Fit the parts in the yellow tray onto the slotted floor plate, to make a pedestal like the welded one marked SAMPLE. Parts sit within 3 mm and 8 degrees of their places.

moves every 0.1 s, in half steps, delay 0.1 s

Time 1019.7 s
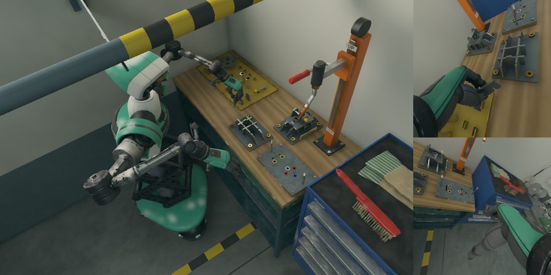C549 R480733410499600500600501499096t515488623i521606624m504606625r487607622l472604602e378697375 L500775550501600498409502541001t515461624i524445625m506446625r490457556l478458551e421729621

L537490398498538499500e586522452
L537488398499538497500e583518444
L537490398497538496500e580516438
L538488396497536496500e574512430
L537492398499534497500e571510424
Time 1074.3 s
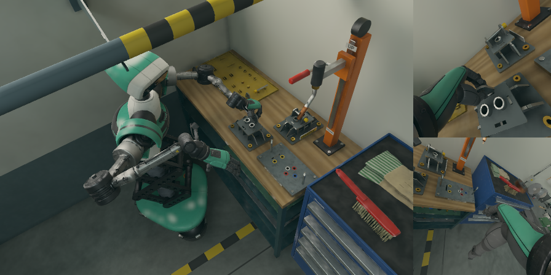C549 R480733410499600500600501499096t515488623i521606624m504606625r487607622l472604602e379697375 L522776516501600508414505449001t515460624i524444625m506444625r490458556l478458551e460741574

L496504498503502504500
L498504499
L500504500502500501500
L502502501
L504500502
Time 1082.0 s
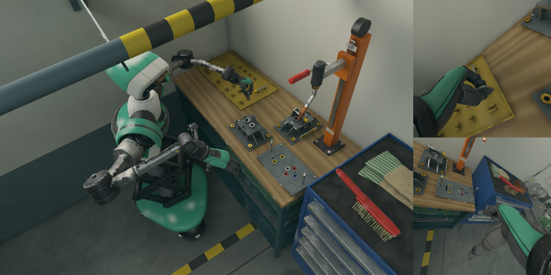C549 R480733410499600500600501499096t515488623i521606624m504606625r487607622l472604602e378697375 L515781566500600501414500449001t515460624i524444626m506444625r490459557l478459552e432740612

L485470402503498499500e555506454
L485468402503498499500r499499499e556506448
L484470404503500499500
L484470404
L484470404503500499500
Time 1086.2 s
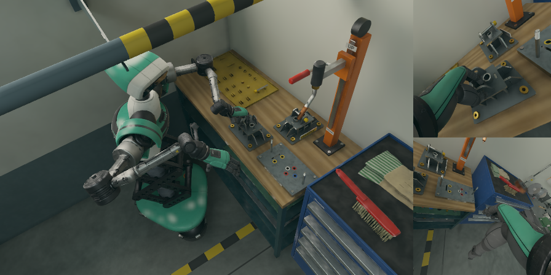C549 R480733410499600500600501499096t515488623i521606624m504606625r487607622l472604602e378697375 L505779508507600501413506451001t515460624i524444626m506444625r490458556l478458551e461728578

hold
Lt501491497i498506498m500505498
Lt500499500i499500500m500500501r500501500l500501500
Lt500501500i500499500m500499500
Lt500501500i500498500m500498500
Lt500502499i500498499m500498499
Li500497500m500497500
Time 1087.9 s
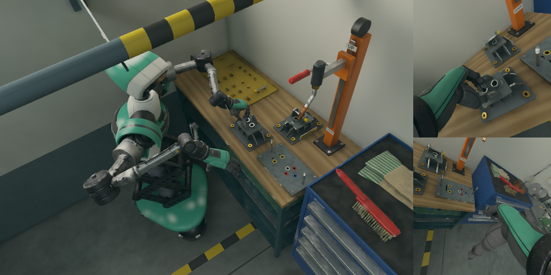C549 R480733410499600500600501499096t515488623i521606624m504606625r487607622l472604602e378697375 L505765508507600501413506451012t515467624i524439625m506440625r490460565l479461558e461721578

L500496500
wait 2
Lt500501501i500498501
Lt500511503i499487503m499506494
Lt500526502i498472502m499518475
Lt501535499i495464498m500515461
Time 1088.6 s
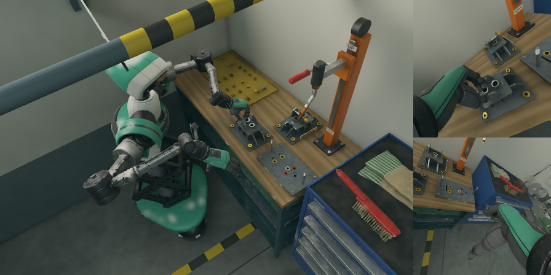C549 R480733410499600500600501499096t515488623i521606624m504606625r487607622l472604602e378697375 L505765508507600501413506451021t515473626i524431628m505444621r490460566l478461559e461721578

Lt500534496i495469495m501506462
Li494482496m501501478
Li496493498m500501491
Lm500500495
hold
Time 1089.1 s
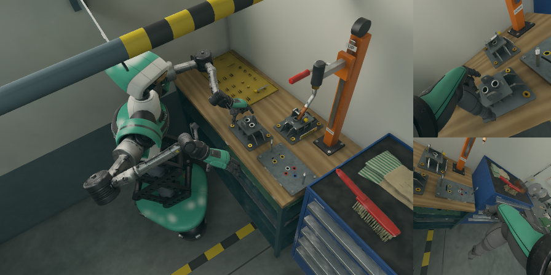C549 R480733410499600500600501499096t515488623i521606624m504606625r487607622l472604602e378697375 L505765508507600501413506451071t515512623i516394624m506457577r490460566l478461559e461721578

L503498511497494501500t500490502i499505502
L512494533493486501500t500484502i499511502
L521492560488474501500t500485501i499511501
L530498585483460502500t500490500i500512500
L536502600479450505500t500491500i500510500e474508554
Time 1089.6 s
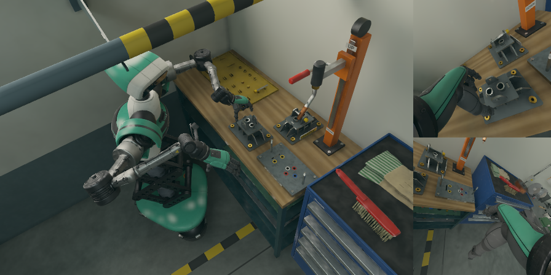C549 R480733410499600500600501499096t515488623i521606624m504606625r487607622l472604602e378697375 L509764517506600495421502439050t515496625i515406626m506456574r490460566l478461559e458723586

L536502604479448505500t500488500i500511500e471504552
L536502604478446504500t500488500i500512500e471506548
L535502606478444504500t500490500i500511500
L535504606478444504500t500492500i500512500
L536502604478444504500t500492500i500512500
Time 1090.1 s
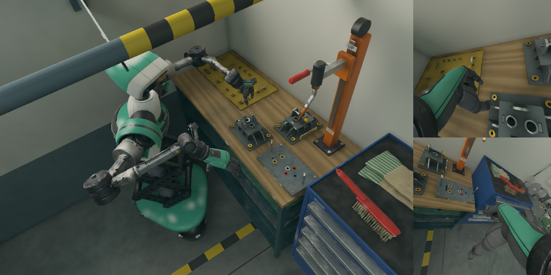C549 R480733410499600500600501499096t515488623i521606624m504606625r487607622l472604602e378697375 L518765545509597478461483409026t515481625i515424626m506456574r490460566l478461559e450725598

L535504606478444504500t500492500i500506500
L535504606478444504500t500496500i500505500e483500520
L534504603478444504500t500498499i500504499e489496512
L534502603480446503500t501494498i501509498m500500498r500500499l501500499e495498506
L532504600480450503500t500499500i500501500m500501500r500500501l501500500e499500502
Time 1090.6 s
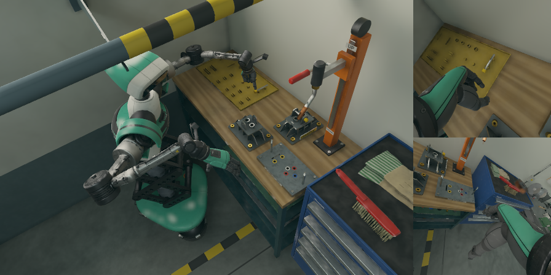C549 R480733410499600500600501499096t515488623i521606624m504606625r487607622l472604602e378697375 L529765573521591465512462408012t515473624i515435625m506456574r490460566l478461559e447726603

L530504594480452503500m500500501r500500501e505498496
L527502579486460502500m500500501l500500501
L518500552490474502500
L509500530496486500500
L503500515498492499500r500500499
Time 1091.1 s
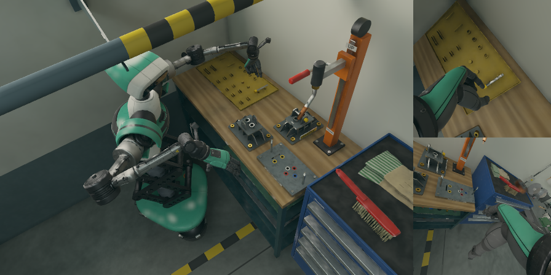C549 R480733410499600500600501499096t515488623i521606624m504606625r487607622l472604602e378697375 L536766593531587461543450425011t515472625i515435626m506457574r490460567l479461560e448725601

L502500505
hold
hold
L500498500
hold
hold
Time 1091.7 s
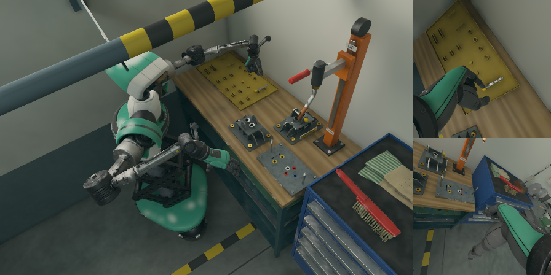C549 R480733410499600500600501499096t515488623i521606624m504606625r487607622l472604602e379697375 L536766595533586461545450426011t515472625i515435626m506457574r490460566l479461560e449725600

L500500500
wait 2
R500506500 L500506500e503512499
R502520501e506526497 L500522500499500502500e507542495
R503538499499500502500e508544497 L501542498e512572495
R504550500e506550501 L503556499501500503500e511588497
R503554499e500548504 L502558501e512592499
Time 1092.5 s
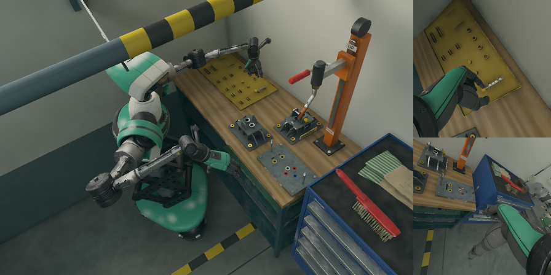C549 R480740410499600500600501499096t515488623i521606624m504606625r487607622l472604602e380704375 L536773594532587461545450426011t515472625i515435626m506457574r490460566l479461560e450739599

R500546500e499546506 L500548500e509584500
R497538501e499544506 L498538499e509574500
R497532501e499544506 L498532499e509564505
R498532499e499548506 L499530502e507552513
R496524498e498550508 L499518502e506540519
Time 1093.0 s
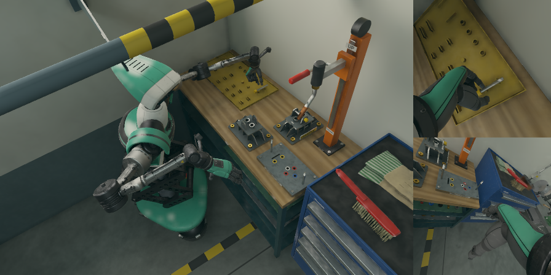C549 R480752410499600500600501499096t515488623i521606624m504606625r487607622l472604602e379717377 L536785594531587462545451426011t515472625i515435626m506457574r490460566l479461560e453758601

R496506500501500498500e495534504 L498502499499500497500
L498492499
R496494500 L497490501
hold
hold
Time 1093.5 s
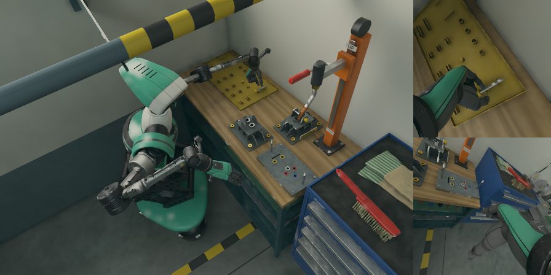C549 R479753410500600500600500499096t515488623i521606624m504606625r487607622l472604602e378721377 L536785594533586462545450426011t515472625i515435626m506457574r490460566l479461560e453760603

L501518503e494498508
L500530504500498500500e489498512
L498530504e488502510
L497526501
L497520501
